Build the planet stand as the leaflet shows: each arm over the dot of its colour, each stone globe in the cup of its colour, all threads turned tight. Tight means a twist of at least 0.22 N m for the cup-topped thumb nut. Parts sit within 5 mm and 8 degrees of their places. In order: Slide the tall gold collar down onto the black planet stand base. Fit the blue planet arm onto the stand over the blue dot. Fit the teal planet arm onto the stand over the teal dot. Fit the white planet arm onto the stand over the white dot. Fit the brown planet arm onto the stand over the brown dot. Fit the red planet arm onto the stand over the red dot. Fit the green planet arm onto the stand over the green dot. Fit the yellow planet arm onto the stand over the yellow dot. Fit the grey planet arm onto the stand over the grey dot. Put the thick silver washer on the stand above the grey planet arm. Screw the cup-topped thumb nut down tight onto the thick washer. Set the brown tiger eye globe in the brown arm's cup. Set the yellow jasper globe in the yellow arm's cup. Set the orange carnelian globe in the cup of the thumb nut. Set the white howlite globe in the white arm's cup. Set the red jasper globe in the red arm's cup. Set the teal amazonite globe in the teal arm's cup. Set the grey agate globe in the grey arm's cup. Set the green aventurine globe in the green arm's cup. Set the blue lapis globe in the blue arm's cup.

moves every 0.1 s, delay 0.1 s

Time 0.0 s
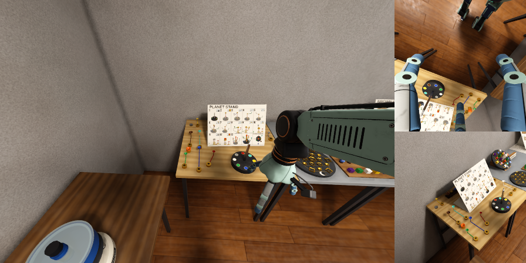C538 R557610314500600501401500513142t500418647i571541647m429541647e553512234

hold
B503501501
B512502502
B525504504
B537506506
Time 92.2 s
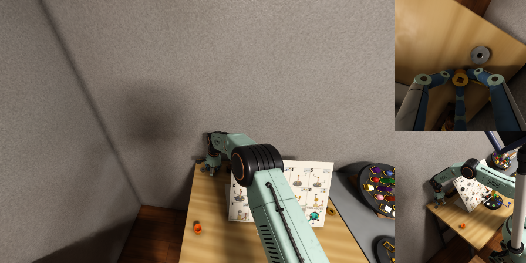C538 R523679384500600500520500598029t500478647i519511647m480511648e537575309

Rt500504497i493496495m508496495
Rt500507497i491495496m509495496
hold
hold
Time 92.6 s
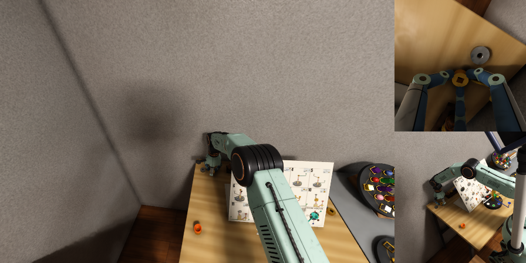C538 R523679384500600500520500598028t500478646i519510646m481511646e537575309

R500483500m509495497
R500465500500501500500t500507498i491496497
R501449499500506500500m509494496
R503440497500511500500i490495496m510494496
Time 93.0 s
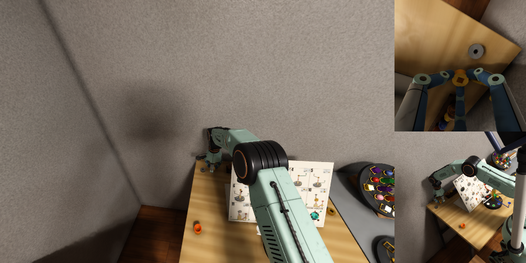C538 R523669384500600500522500598027t500479646i519510646m481511646e538571307

R505435494500515500500t500508497i488494495m511493495
R506435491500517500500
R508435488500519500500i489494495
R511438484499521500500
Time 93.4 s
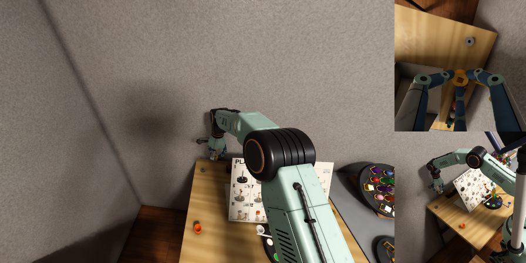C538 R525641381500600501544499590027t500479646i518510646m481510646e540555300

R515441479499522500500
R519443474500523500500
R524451466500523500500
R529459459499523500500
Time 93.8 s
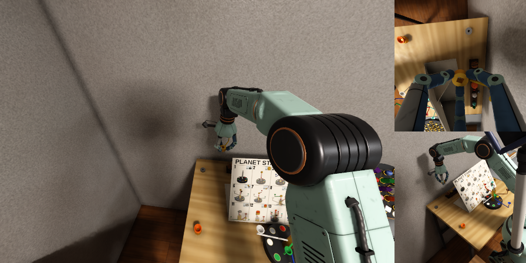C538 R532616370500600501571499570027t500479646i518510646m481510646e544539287

R532472453499523500500
R535485449500524500500
R537497446499524500500
R537506446499523500500
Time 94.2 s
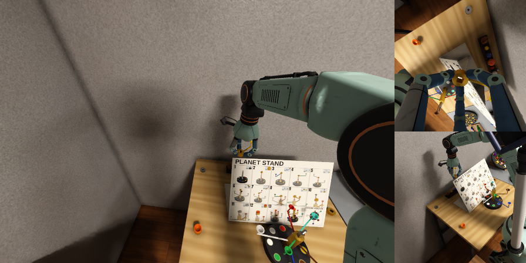C538 R546605349499600502591500541027t500479646i518510646m481510646e551523267

R536513447499523500500
R537517447499523500500
R536520449499522500500
R536522449499522500500
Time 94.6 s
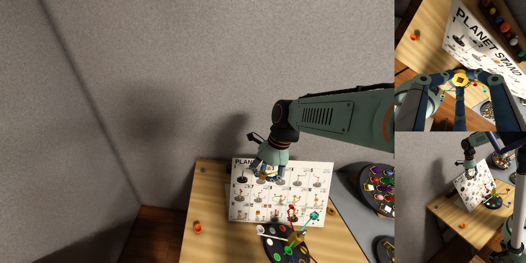C538 R562612326499600502600501507027t500479646i518510646m481510646e554515248

R536522449499521500500
R536522451499519500500
R535521453499517499500
R532519457499514499500
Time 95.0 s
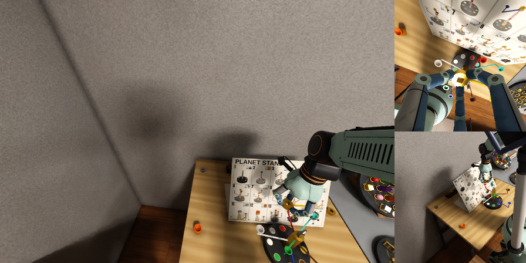C538 R578621304498600502597502477027t500479646i518510646m481510646e554513235

R525514467499510499500
R517509479499505499500
R509505490
hold
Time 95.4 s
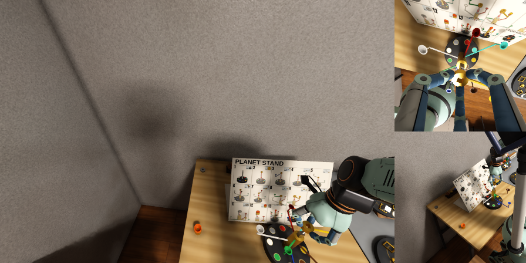C538 R587627291499600501593502464027t500479646i518510646m481510646e552512231

hold
hold
hold
hold
R500500500501499499500
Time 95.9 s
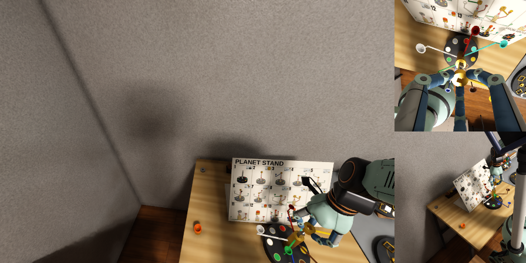C538 R587627291499600501593501465027t500479646i518510646m481510646e552512231

R501502501502498498500
R501503501
R500505500
R500506500
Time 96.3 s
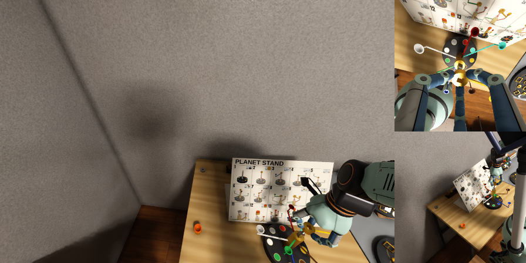C538 R588628291501600502594500466027t500479646i518510646m481510646e552512231

R500506500
R500505500
R500505500
R500505500
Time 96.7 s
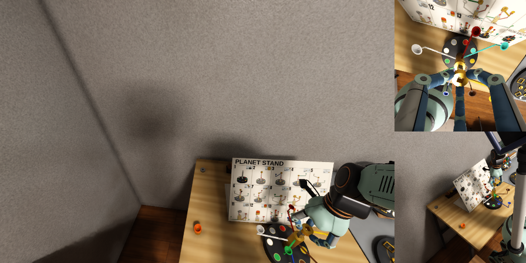C538 R588631291501600502594500466027t500479646i518510646m481510646e553512233

R500505500
R500506500
R500506500
R500505500
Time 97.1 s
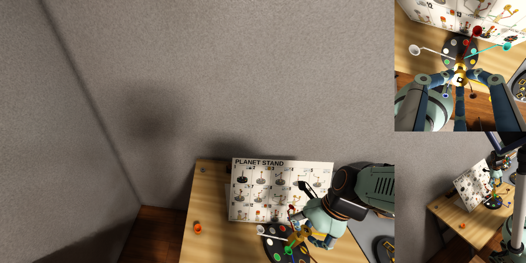C538 R588634291501600502594500466027t500479646i518510646m481510646e554513235

R500505500
R500506500
R500506500t500509496i490494495
R500505500
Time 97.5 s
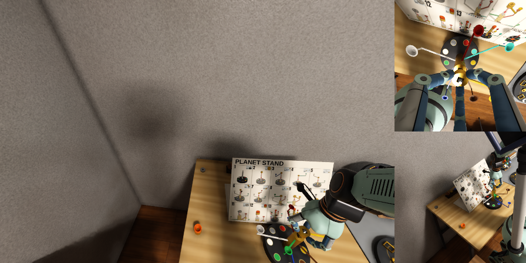C538 R588636292501600502594500466027t500479646i518510646m481510646e555513236

R500505500
R500506500
R500506500
R500505500
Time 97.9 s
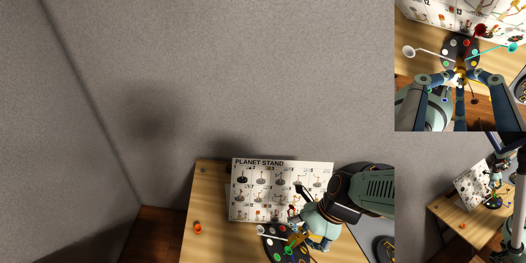C538 R588639291501600502594500466027t500479646i518510646m481510646e556513238

R500505500
R500505500
R500506500
R500506500
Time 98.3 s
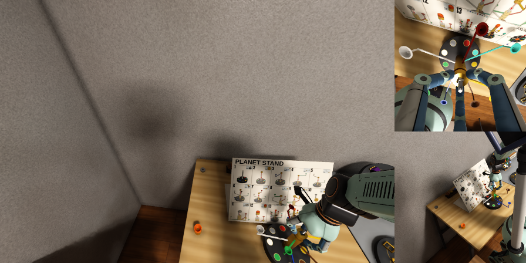C538 R588641291501600502594500466027t500479646i518510646m481510646e557514240

R500504500
hold
hold
Ri491494496
Rt500504498i496497498m505497498
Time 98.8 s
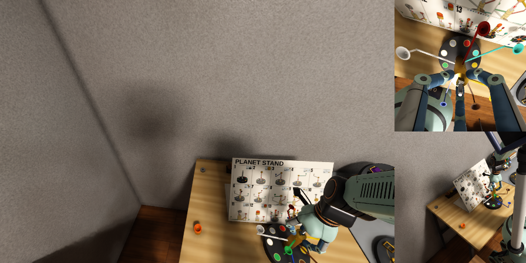C538 R588642291501600502594500466027t500479646i518510646m481510646e558514242

Rt500499500i501500500m499500500
Rt500498500i502501500m498501500
Rt500496500i503502500m496502500
Rt500492500i507504500m493504500
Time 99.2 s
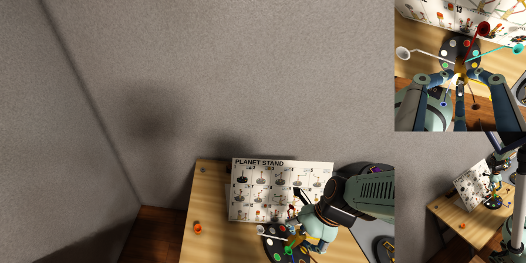C538 R588642291501600502594500466031t500477646i520511646m479511647e558514242

Ri506504500m494504500
Rm496503500
hold
R500492500
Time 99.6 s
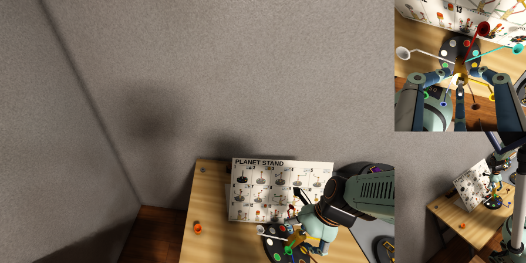C538 R588642291501600502594500466045t500470646i526515646m473515647e558514241

R501478501
R506467503500501500500
R513463506500503500500
R526469511499504500500
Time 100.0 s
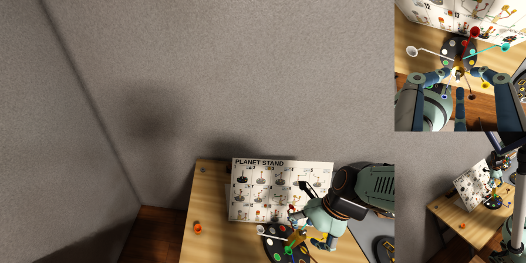C538 R590632292501600503594500465046t500469646i527515646m473515647e555513236

R540480516499505500500
R552493520499506500500
R558504520499507500500
R561511519499507500500
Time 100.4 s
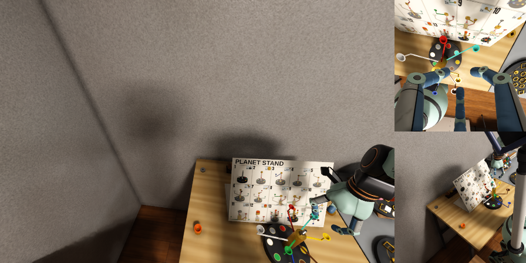C538 R608625299501600501591500457046t500469646i527515646m473515647e559514241

R561516519499507499500
R561520519499508499500
R559524518499508500500
R557528518500507500500
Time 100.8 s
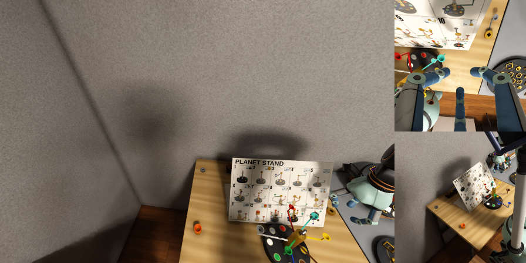C538 R635632307500600499585500447046t500469646i527515646m473515647e577522256

R554532519501506499500
R548538521501505499500
R541545524501503499500
R527549526
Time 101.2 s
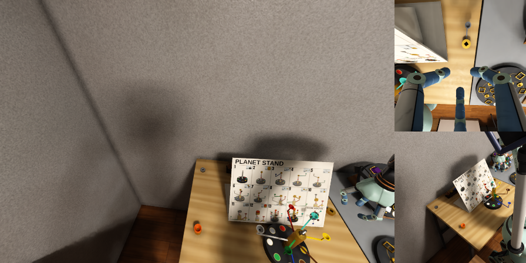C538 R657646315499600499580500441046t500469646i527515646m473515647e597538268

R512549525
R500540520
R494528514
R493516508
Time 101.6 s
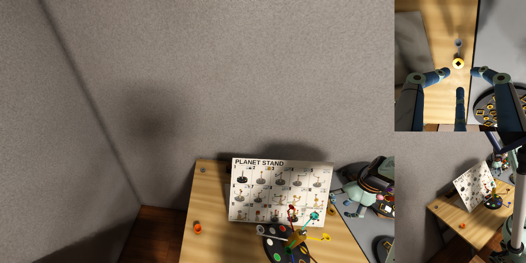C538 R662665324499600499580500440046t500469646i527515646m473515647e607554277

hold
R499501501
hold
hold
R501506500500501500500
